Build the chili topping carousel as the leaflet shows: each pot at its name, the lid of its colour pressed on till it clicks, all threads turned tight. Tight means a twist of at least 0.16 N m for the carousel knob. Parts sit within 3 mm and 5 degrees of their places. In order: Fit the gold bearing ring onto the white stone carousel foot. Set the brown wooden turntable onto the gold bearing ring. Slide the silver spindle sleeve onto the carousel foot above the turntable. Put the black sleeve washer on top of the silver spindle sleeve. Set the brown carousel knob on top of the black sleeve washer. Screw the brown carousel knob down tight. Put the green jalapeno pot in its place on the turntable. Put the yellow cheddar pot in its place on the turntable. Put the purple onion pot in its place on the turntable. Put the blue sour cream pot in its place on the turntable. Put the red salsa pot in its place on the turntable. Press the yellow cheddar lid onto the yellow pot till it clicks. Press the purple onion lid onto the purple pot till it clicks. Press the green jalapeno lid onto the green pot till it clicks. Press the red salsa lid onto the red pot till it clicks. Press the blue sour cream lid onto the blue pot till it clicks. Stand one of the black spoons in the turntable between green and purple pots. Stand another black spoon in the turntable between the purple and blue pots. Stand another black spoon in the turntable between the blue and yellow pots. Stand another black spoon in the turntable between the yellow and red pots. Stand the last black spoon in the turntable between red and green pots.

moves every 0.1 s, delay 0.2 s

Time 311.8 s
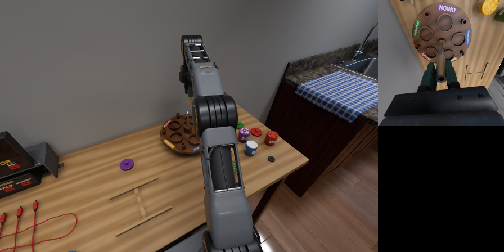C541 R502598415500600500548500412022e514565334

hold
R495508496
R492516492
R493518493
R496516496
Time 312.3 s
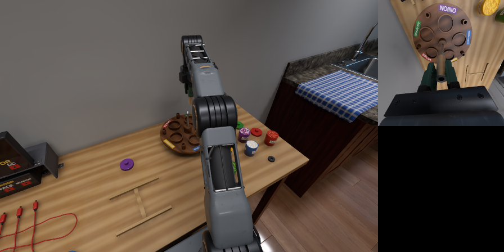C541 R501599415500600500548500412022e514565333

R498515499
R499515499
R500516499
R500518500
R500524500
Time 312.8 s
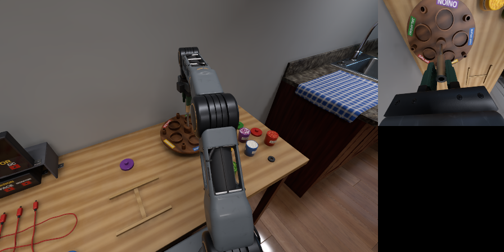C541 R499608413500600500548500413022e514562330

R500531500
R501532499
R501531499
R500524499
R500517499
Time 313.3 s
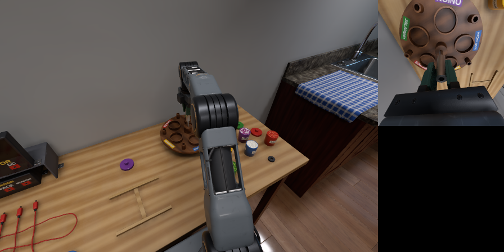C541 R499622413500600500548500413022e513562331

R500508499
hold
hold
R500500499499500500519
hold
hold
